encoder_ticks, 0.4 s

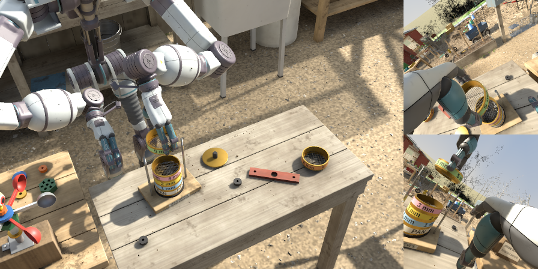R joints 84 49 -128 136 -24 -105 120, 503 -193 933, 59 -13 -79, 77 -18 61, 119, tips 21 -14 151, 33 130 154, 9 130 155. L joints 61 19 -55 117 22 -107 61, 620 -51 1064, 0 0 -100, -100 0 0, 95, tips 21 -2 153, 33 -118 155, 9 -118 154. Torso joints 547. Base. Camera 1568 -449 2088, -61 36 -71, 55 83 -5
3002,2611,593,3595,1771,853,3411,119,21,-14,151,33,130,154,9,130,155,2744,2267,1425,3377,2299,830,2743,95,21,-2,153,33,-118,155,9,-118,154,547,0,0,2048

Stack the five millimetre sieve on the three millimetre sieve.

3001,2611,593,3595,1771,853,3411,119,21,-14,152,34,130,154,9,130,155,2705,2282,1395,3361,2262,886,2754,80,21,-28,152,32,-110,156,10,-101,153,547,0,0,2048
